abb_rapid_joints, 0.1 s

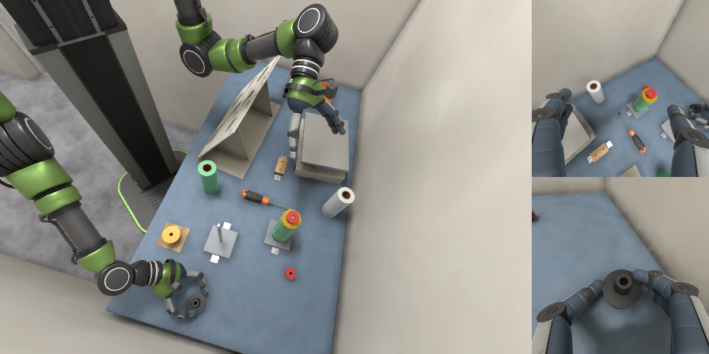R joints 1 18 42 70 -53 4, 666 -123 21, 79 19 -59, 32 -94 13, 43, tips 0 -31 145, 12 25 145, -12 34 146. L joints 26 6 122 57 -101 70, 568 309 361, 70 -2 -71, -3 -100 -1, 126, tips 0 75 145, 12 -74 147, -12 -74 147. Torso joints 789. Base. Camera 719 -46 815, -28 38 -88, 61 78 13
T_ROB_R: MoveAbsJ [1.4,18.4,41.5,70.3,-53.4,3.6], vmax, fine, tool0;
T_ROB_R: g_MoveTo 43.4;
T_ROB_R: Set_thumb [0.0,-30.9,144.6];
T_ROB_R: Set_index [11.5,25.2,145.1];
T_ROB_R: Set_middle [-11.5,34.0,146.5];
T_ROB_L: MoveAbsJ [26.3,5.6,122.1,56.6,-101.3,70.5], vmax, fine, tool0;
T_ROB_L: g_MoveTo 126.1;
T_ROB_L: Set_thumb [0.0,75.2,145.4];
T_ROB_L: Set_index [11.5,-74.1,146.5];
T_ROB_L: Set_middle [-11.5,-74.1,146.5];
Set_torso [788.6];
Set_base [0.0,0.0,0.0];

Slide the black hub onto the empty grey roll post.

T_ROB_R: MoveAbsJ [1.1,14.1,53.8,65.6,-56.7,12.2], vmax, fine, tool0;
T_ROB_R: g_MoveTo 28.4;
T_ROB_R: Set_thumb [0.0,-22.6,142.9];
T_ROB_R: Set_index [11.5,23.8,144.7];
T_ROB_R: Set_middle [-11.5,22.9,144.4];
T_ROB_L: MoveAbsJ [26.3,5.6,122.1,56.7,-101.3,70.5], vmax, fine, tool0;
Set_base [-0.2,0.1,0.0];
